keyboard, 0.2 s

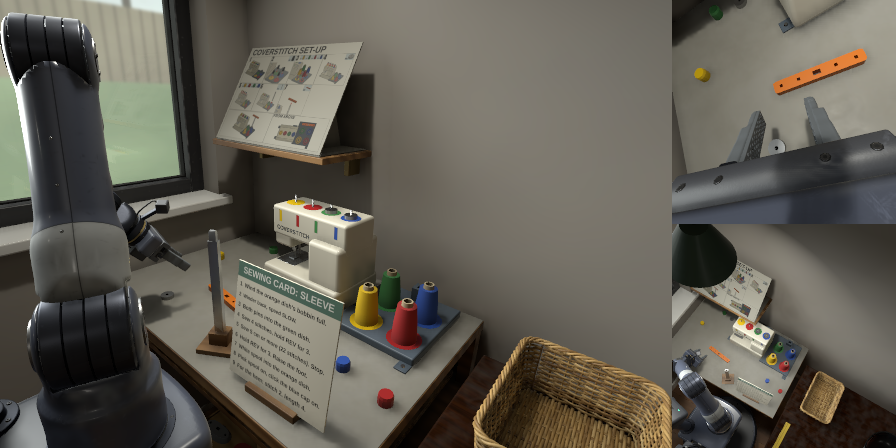R -365 402 831, 49 74 47, 64 7 -77, 48. Base. Camera 520, 1 33 94, 100 -4 0

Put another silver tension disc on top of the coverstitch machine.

> a35 f25 w6 i1 q6 l4
